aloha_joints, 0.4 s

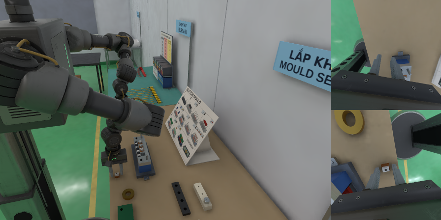R joints 59 -9 -123 96 -66 -33 109, 247 8 22, 0 0 -100, -100 4 0, 34. L joints 81 39 -125 130 -61 -31 63, 319 274 144, 0 0 -100, 93 -36 0, 26. Torso joints 914. Base. Camera 274 -735 728, 25 85 -46, 96 -28 0
[1.413, 0.689, -2.187, 2.269, -1.060, -0.536, 1.107, 0.24, 1.024, -0.164, -2.155, 1.672, -1.144, -0.583, 1.911, 0.31, 0.914, 0.000, 0.000, 0.000]

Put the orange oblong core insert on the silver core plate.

[1.413, 0.689, -2.187, 2.269, -1.060, -0.536, 1.107, 0.24, 1.024, -0.163, -2.156, 1.674, -1.144, -0.583, 1.911, 0.07, 0.914, 0.000, 0.000, 0.000]
